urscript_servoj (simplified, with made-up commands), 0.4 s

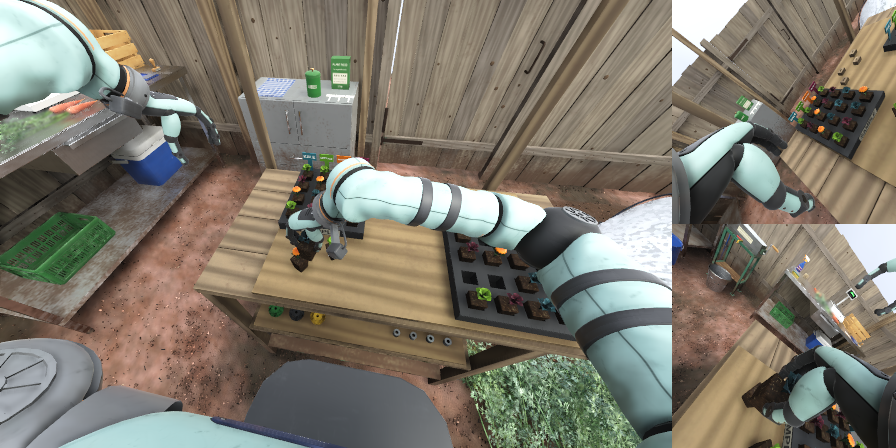R joints 78 23 -64 106 88 -76 40, 367 130 167, 1 1 -100, 22 98 1, 29, tips 13 18 105, 18 58 105, 3 59 105. L joints 59 100 -34 114 119 -78 44, 449 348 322, 0 0 -100, -97 26 0, 63, tips 13 -1 104, 18 -77 105, 3 -77 105. Torso joints 294. Base. Head 10 46. Camera 111 16 558, 63 12 -77, 18 -98 -1
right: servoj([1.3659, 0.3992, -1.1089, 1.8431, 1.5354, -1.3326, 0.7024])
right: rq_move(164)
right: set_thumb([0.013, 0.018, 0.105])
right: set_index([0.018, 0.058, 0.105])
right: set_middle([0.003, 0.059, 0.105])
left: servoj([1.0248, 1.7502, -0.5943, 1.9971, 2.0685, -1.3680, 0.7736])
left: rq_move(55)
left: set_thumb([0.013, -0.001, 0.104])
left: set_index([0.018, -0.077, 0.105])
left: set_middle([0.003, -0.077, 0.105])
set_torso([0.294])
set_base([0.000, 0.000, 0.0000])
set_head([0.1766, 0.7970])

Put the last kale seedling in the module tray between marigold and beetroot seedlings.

right: servoj([1.2432, 0.6985, -1.0383, 2.0268, 1.6821, -1.3033, 0.4893])
right: rq_move(211)
right: set_thumb([0.014, 0.029, 0.103])
right: set_index([0.018, 0.051, 0.104])
right: set_middle([0.004, 0.056, 0.104])
left: servoj([1.0247, 1.7513, -0.5941, 1.9966, 2.0693, -1.3686, 0.7727])
left: rq_move(53)
left: set_index([0.018, -0.078, 0.105])
set_base([0.000, 0.000, 0.0002])
set_head([0.1746, 0.7956])
